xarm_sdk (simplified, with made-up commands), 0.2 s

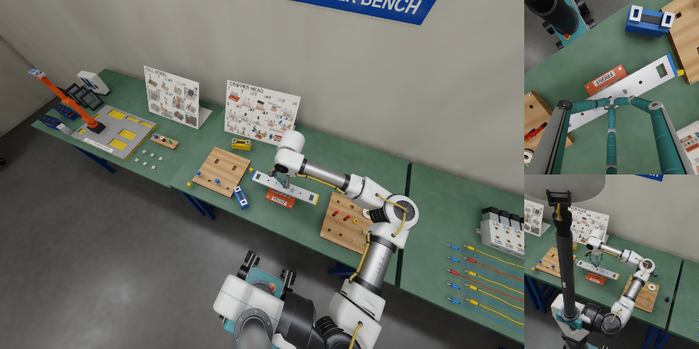R 515 95 151, 0 0 -100, 86 50 0, 10, tips 0 -11 198, 10 7 199, -10 6 199. Base. Camera 116 22 971, 43 19 -88, 41 -91 0
arm.set_servo_cartesian([514.8, 95.0, 150.5, -179.9, 0.1, 120.2])
arm.set_gripper_position(49)
arm.move_thumb(0.0, -10.5, 198.3)
arm.move_index(9.8, 6.5, 198.6)
arm.move_middle(-10.4, 5.9, 198.8)
base.move(0.0, 0.0, 0.0)

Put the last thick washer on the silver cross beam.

arm.set_servo_cartesian([518.1, 121.9, 147.0, -180.1, 0.0, 120.2])
arm.set_gripper_position(32)
arm.move_thumb(0.0, 4.9, 192.8)
arm.move_index(-9.7, -5.6, 190.0)
arm.move_middle(10.1, -5.6, 189.4)
base.move(0.0, 0.1, 0.0)
